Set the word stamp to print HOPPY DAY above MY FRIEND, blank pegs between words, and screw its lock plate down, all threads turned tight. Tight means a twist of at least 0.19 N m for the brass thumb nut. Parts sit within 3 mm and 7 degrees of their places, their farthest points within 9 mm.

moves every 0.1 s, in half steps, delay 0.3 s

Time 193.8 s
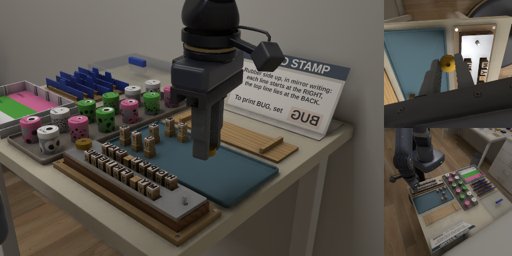C525 R505567368500600501459501409023e451447353

R494500492498488501500
hold
hold
hold
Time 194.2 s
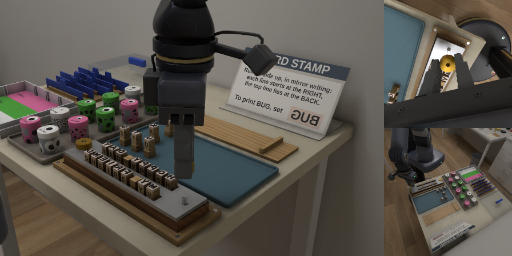C525 R499567358500600500495500400023e446444348

hold
hold
R501500502
hold
R500500500
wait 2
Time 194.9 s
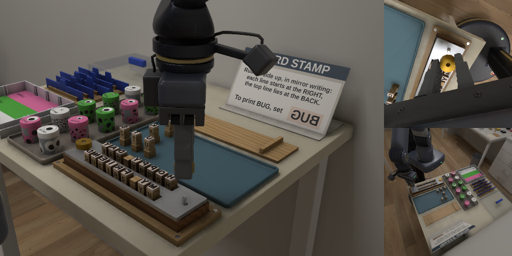C525 R499567358500600500495500400023e446444348

R501504497
R500510496
R499512498
R500514500
R500520500
R499528498
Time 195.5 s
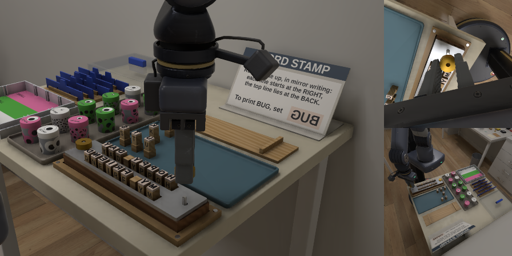C525 R499569358500600500495500400023e447444348

R500524500
R498516501
R498512501
R500510500
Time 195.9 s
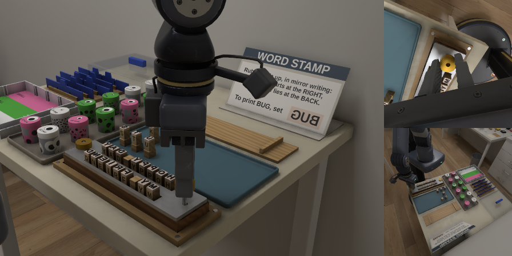C525 R499574358500600500495500400023e451446349

R500510500
R500508500
R500504500
R500502500
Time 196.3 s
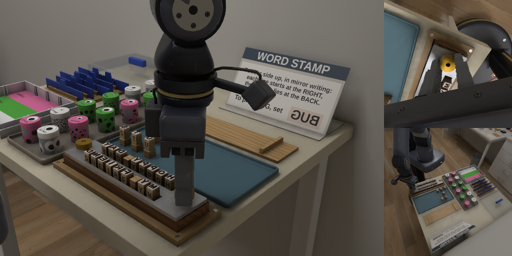C525 R499577358500600500495500400023e453447349

hold
hold
R500502500500526500500
R500502500500558500500
R500502500500586500500
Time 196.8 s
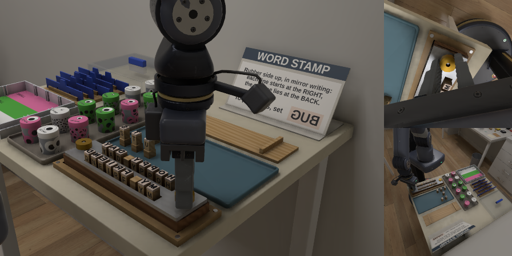C525 R499577358500600500495500400023e454448349

R500502500500606500500
R500502500500616500500
R500502500500618500500
R500502500500618500500
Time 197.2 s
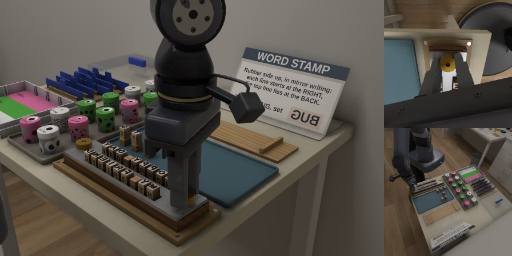C525 R499577358500600500449500414023e454448349

R500502500498618501500
R500502500498618501500
R500502500500618500500
R500502500500618500500
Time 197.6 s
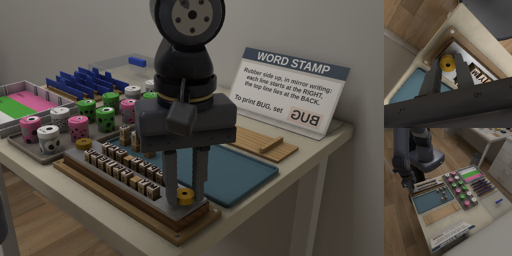C525 R499577358500600500401500485023e454448349

R500502500498616501500
R500502500498618501500
R500502500500618500500
R500502500500618500500
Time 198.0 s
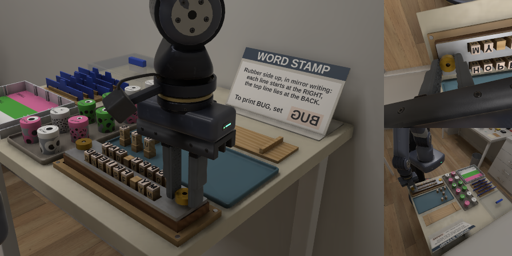C525 R499577358500600500426500567023e454448349

R500502500500620500500
R500502500500618500500
R500502500498618501500
R500502500498618501500
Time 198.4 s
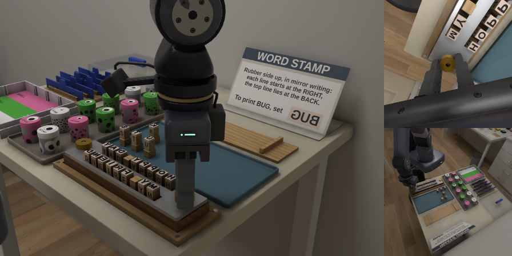C525 R499577358500600500505500600023e454448349

R500502500500616500500
R499502498500616500500
R500502500498618501500
R500502500498618501500
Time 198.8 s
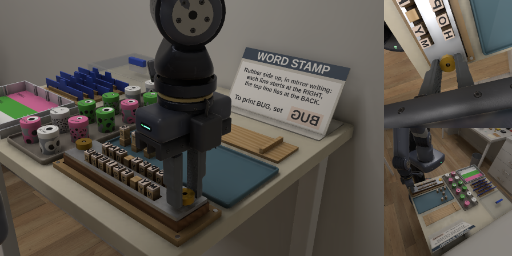C525 R499577358500600500581500559023e454448349

R499502498499618503500
R499502498499616503500
R499502498498616501500
R499502498498596501500
